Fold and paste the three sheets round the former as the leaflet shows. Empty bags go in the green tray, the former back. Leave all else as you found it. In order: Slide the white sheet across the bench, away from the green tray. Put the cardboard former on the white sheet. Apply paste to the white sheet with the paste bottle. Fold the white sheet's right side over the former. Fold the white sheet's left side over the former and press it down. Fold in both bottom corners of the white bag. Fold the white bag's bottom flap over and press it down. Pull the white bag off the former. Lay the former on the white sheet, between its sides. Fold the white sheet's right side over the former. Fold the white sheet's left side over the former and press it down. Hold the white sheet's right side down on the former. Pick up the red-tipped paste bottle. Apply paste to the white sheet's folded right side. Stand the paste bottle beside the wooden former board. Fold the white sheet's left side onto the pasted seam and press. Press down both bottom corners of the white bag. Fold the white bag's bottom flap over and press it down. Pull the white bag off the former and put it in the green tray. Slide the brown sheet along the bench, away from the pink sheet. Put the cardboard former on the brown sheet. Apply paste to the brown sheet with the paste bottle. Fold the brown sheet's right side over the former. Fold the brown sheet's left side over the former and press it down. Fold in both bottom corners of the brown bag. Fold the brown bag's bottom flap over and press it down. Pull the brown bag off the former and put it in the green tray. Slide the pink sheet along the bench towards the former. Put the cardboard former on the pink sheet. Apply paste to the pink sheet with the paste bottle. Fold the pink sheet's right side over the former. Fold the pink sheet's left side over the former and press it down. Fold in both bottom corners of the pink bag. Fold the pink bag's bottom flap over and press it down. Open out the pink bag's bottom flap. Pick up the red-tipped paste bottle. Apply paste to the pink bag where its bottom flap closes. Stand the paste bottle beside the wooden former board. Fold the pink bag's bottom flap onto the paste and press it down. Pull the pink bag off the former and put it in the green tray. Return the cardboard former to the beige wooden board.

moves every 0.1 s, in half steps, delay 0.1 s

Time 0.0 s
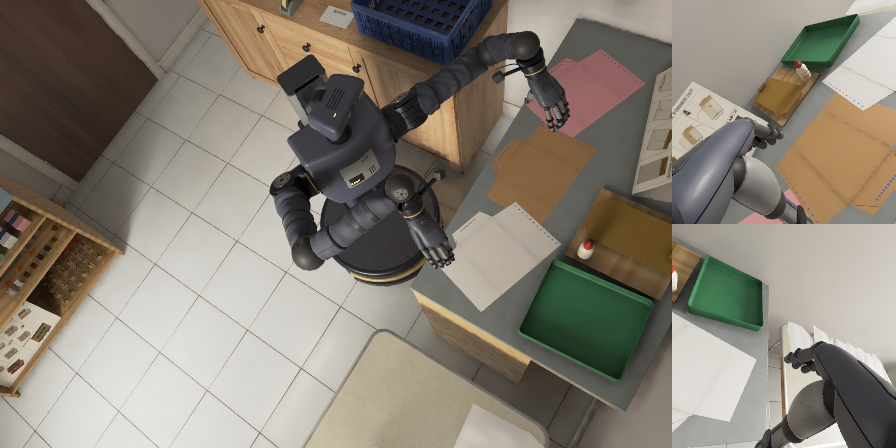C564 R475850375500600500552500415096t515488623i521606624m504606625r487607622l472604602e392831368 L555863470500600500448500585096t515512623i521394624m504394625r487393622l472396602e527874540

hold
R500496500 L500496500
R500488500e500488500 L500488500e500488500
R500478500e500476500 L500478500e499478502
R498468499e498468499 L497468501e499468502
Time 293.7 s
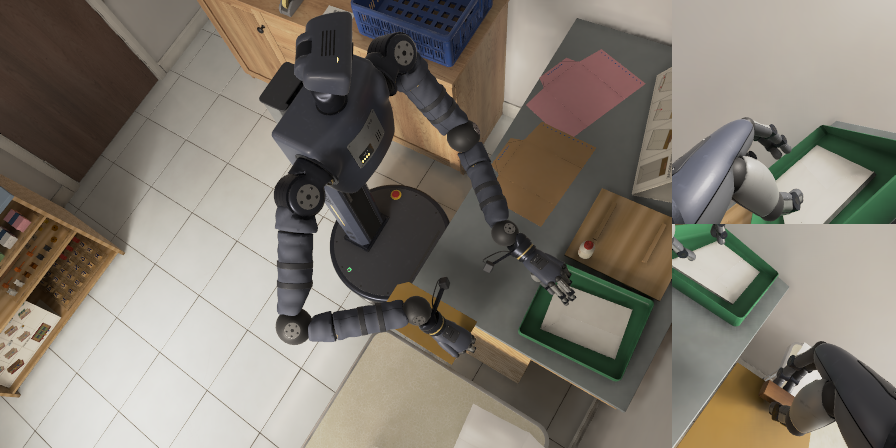C564 R484888316500600500583500444015t515530624i524560625m506560625r490543556l478542550e384827319 L552888344543577452448564557046t515484624i524423625m506422625r490459567l479461560e499859458

L495472511509500509500t500513500i500487500m500487500
L492478521519504516500t500521500i500479500m500480500
L488478528527506522500t500522499i500478499m500476500
L484476532535508529500t500516499i500485499
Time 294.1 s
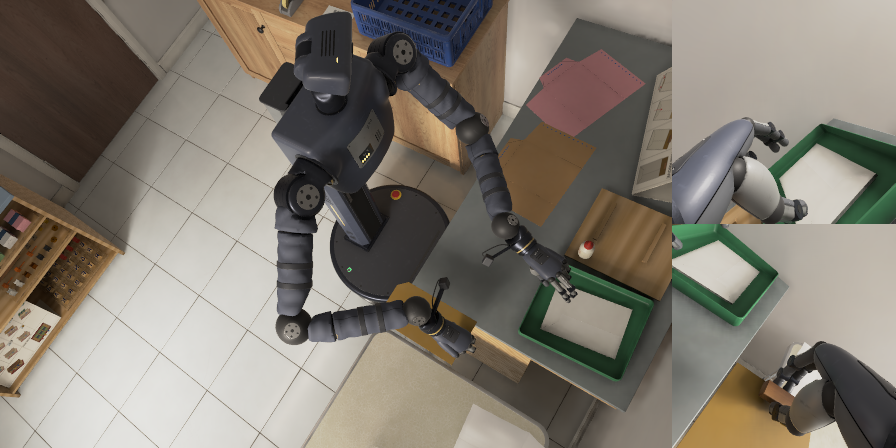C564 R484888316500600500583500444015t515530624i524560625m506560625r490543556l478542550e384827319 L550883347536584460444554563079t515500624i524405626m506406625r490459567l479461560e506856462

L481474533538508530500t500509499
L484474537537508530500i500498499m500498500
L488478546531506527500
L495484555526502524500e532470521
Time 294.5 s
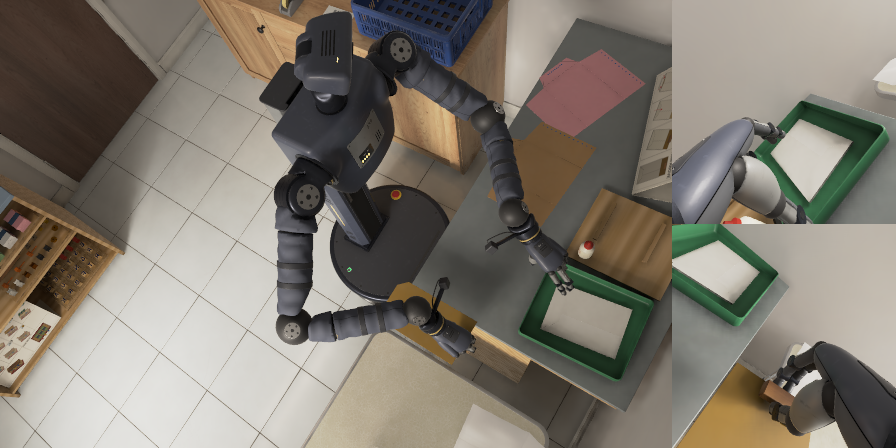C564 R484888316500600500583500444015t515530624i524560625m506560625r490543556l478542550e384827319 L545878357512598485440519578096t515512623i524395624m506394625r490459567l479461560e519845464

L506490572517498515500
L514496588509494509500
L519502597504492504500
L520502598503492504500
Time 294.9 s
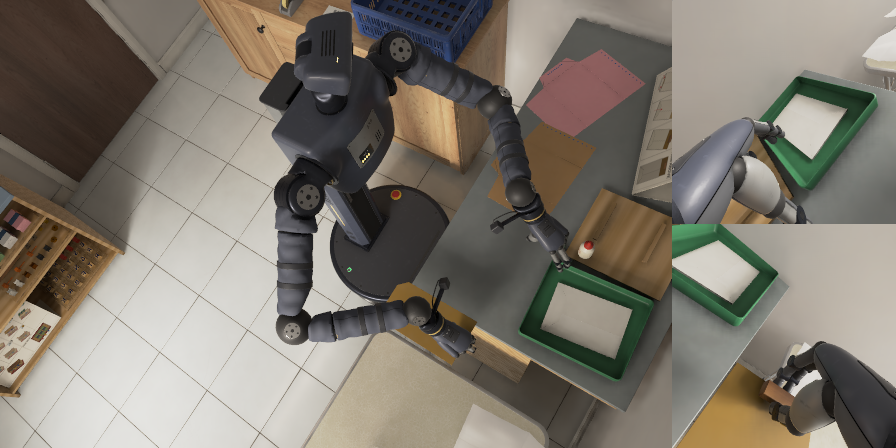C564 R484888316500600500583500444015t515530624i524560625m506560625r490543556l478542550e384827319 L547877376505600494436508577096t515512623i524394624m506394625r490459567l479461560e523844477

L522504598501492503500
L522506598502490501500
L521508596504490502500e503490589
L520514595503492504500e499484587
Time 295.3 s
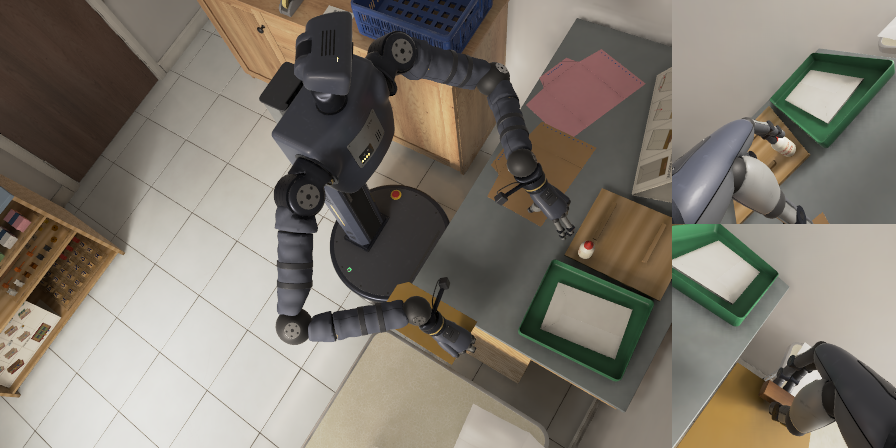C564 R484888316500600500583500444015t515530624i524560625m506560625r490543556l478542550e384827319 L552878398504600495431506572096t515512623i524394624m506394625r490459567l479461560e524843497

R500498500 L520520595501492503500
L520524595502492501500
L520526595504492502500
L520528595503492504500
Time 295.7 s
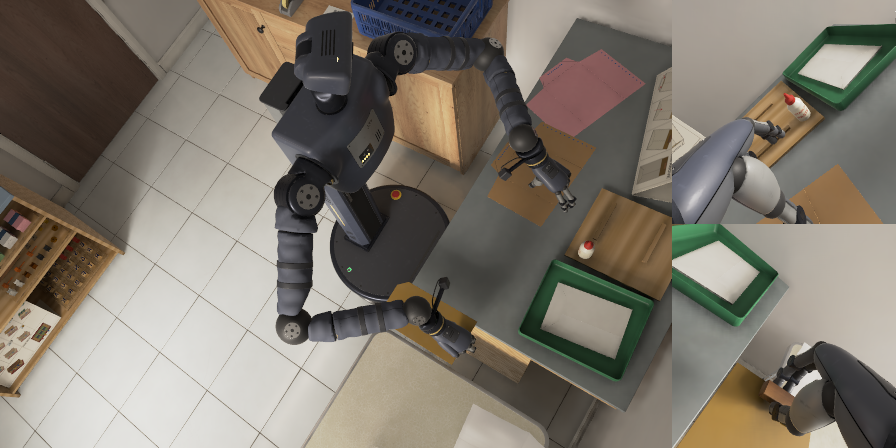C564 R484888316500600500583500444015t515530624i524560625m506560625r490543556l478542550e384827319 L556883419503600497427504568096t515512623i524394624m506394625r490459567l479461560e521840517

L519528592501492503500
L518526589502492501500
L517522578502494501500
L512518562502494501500
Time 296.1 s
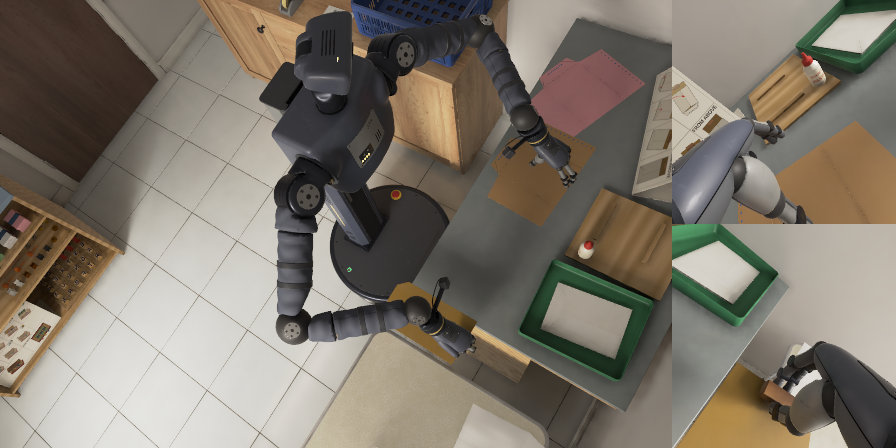C564 R484888316500600500583500444015t515530624i524560625m506560625r490543556l478542550e384827319 L559889439502600498423502564096t515512623i524394624m506394625r490459567l479461560e516833532

L507510535
hold
hold
hold
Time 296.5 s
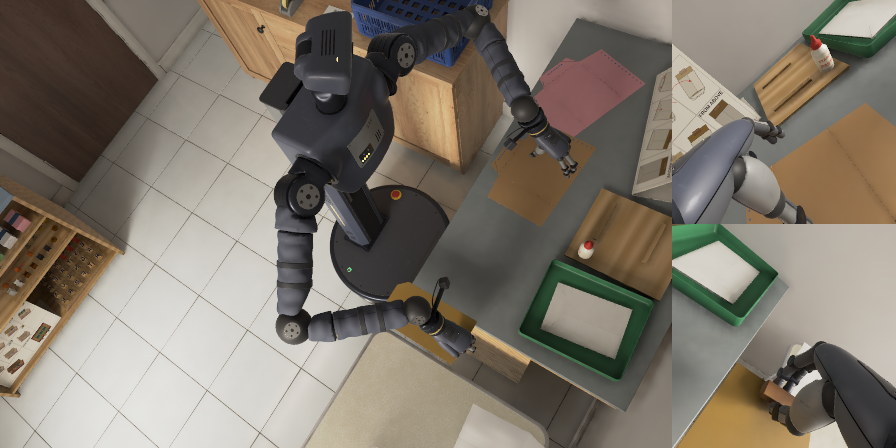C564 R484888316500600500583500444015t515530624i524560625m506560625r490543556l478542550e384827319 L560890443501600498422502563096t515512623i524394624m506394625r490459567l479461560e515831535

hold
L500524500
L500548500
L499560502e494520490
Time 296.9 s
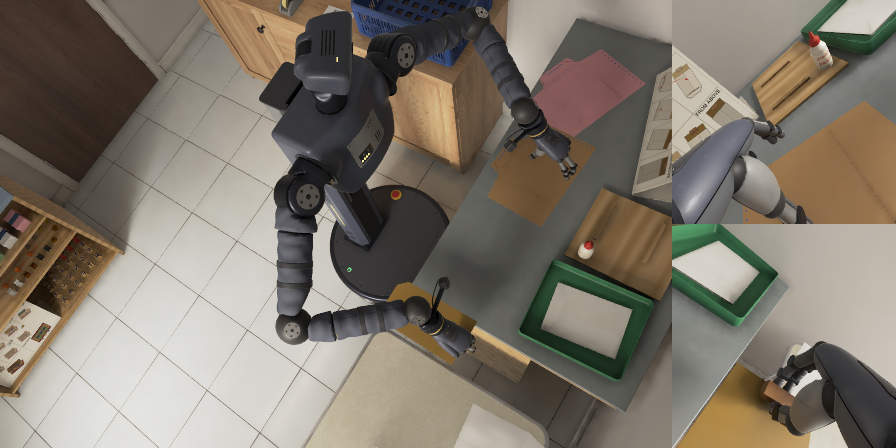C564 R484888316500600500583500444015t515530624i524560625m506560625r490543556l478542550e384827319 L560894443501600499422502563096t515512623i524394624m506394625r490459567l479461560e515832535

Rt502519494i498492498 L500560500e494520490
L500550500
L498540499
L496530500
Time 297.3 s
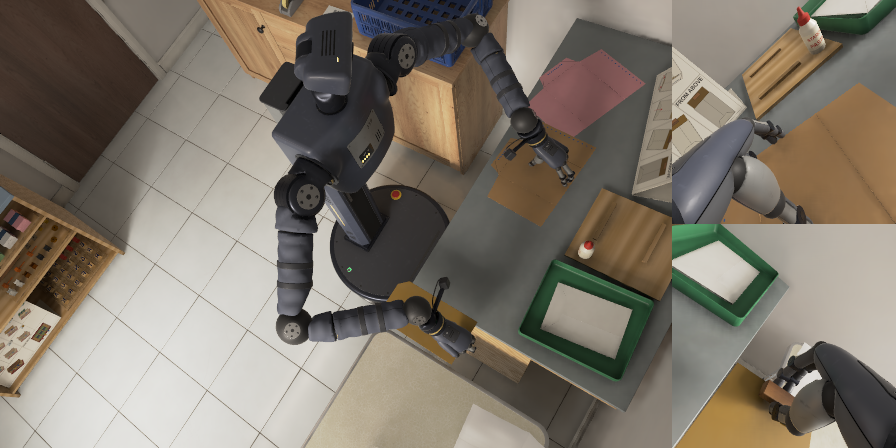C564 R484888316500600500583500444015t515530624i523560626m506560625r490543556l478542550e384827319 L560906443501600499422502563096t515512623i524394624m506394625r490459567l479461560e513838532

L495520497
L484510487
L468510475501498503500t501499500
L448510461501498503500
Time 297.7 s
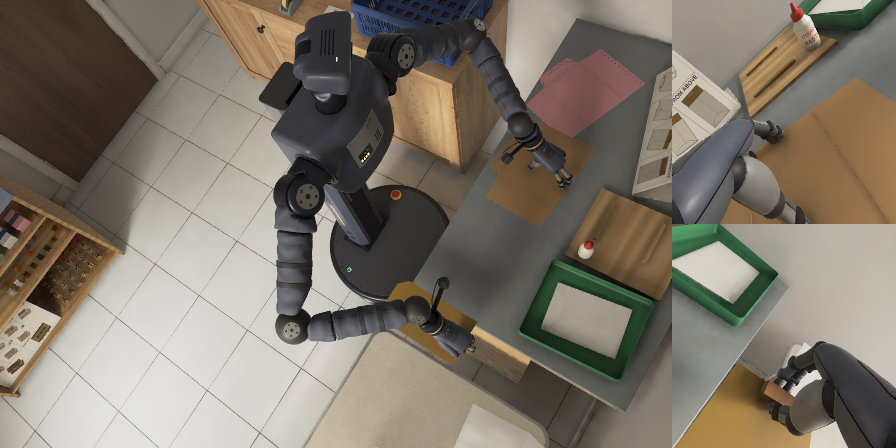C564 R484888316500600500583500444015t515530624i523560626m506560625r490543556l478542550e384827319 L558908441502600498422503563096t513513623i524394624m505393625r490459567l479461560e512840531

L433510451501498503500t503499500
L425510444501496503500t504500500m502501501
L423510444t504500501
L421508443501498503500e482544455
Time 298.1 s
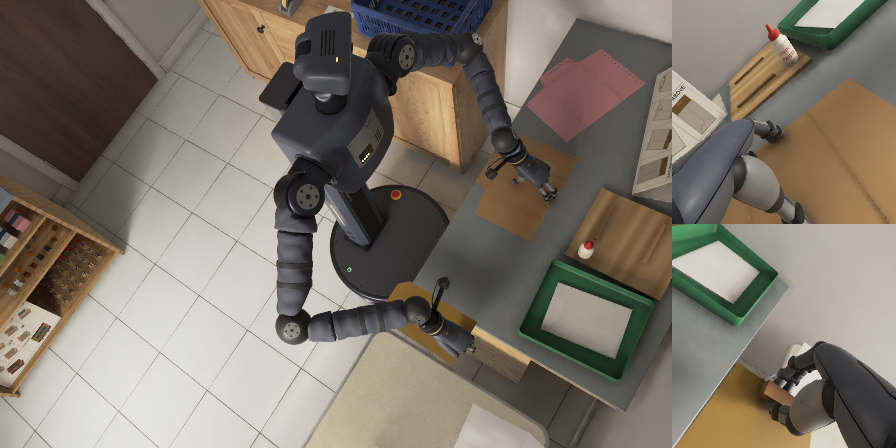C564 R484888316500600500583500444015t515530624i523560626m506560625r490543556l478542550e384827319 L545908430502600498420503560096t513512622i524394624m505392625r490459567l479461560e509847525

L422508441501496503500t505500500m502503501e480542450
L424508442
L424510442501498503500m502504501
L423508444501496503500t504499500
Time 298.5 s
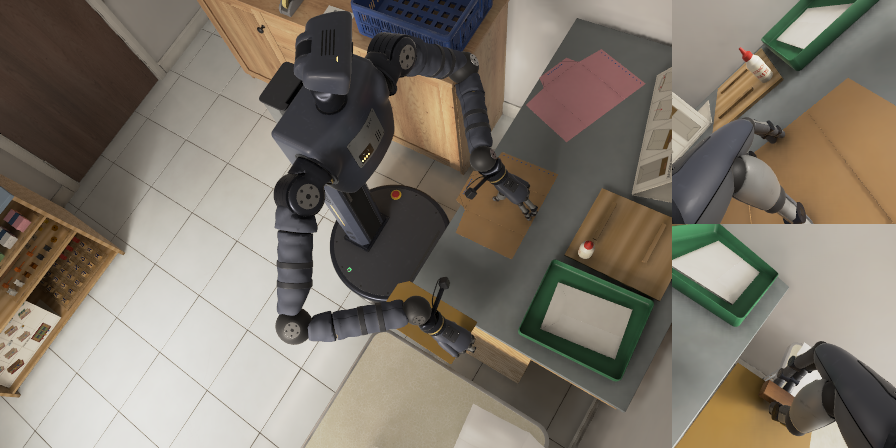C564 R484888316500600500583500444015t515530624i523560626m506560625r490543556l478542550e384827319 L529908417502600498419503559096t515512622i524394624m506392625r490459567l479461560e504856515

L425508444m502504502
L437508453501498503500t502501500
L449508463t501503499m501504502e483520458
L468508479t501504498
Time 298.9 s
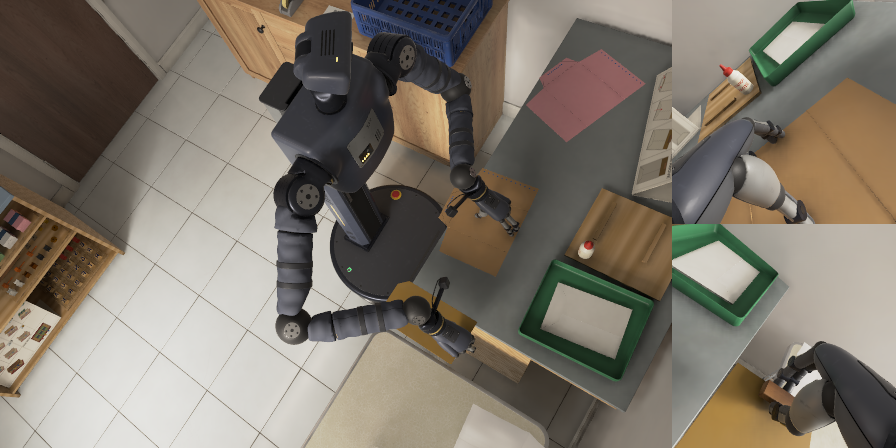C564 R484888316500600500583500444015t515530624i523560626m506560625r490543556l478542550e384827319 L516908406503600498417504556096t517512622i524394624m506392626r490459567l479461560e497865504

L487508494503500504500t501504498
Lt500502499
Lt498499502m502505501
Lt498497502
